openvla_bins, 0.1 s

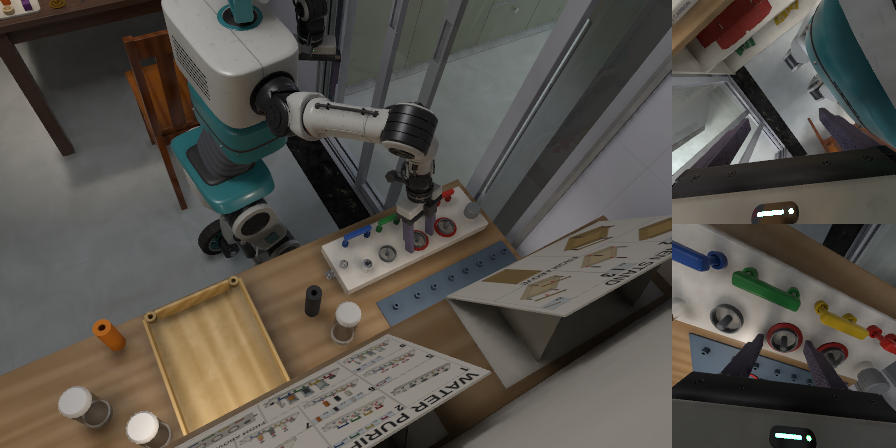R 233 42 1311, 13 70 71, 72 -56 42, 75. L -79 -381 1330, -8 52 85, -99 1 -10, 128. Base. Camera 1164, 9 -52 -85

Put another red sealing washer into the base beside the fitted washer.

129 129 122 128 129 129 163 128 128 128 128 128 128 255 128 128 128
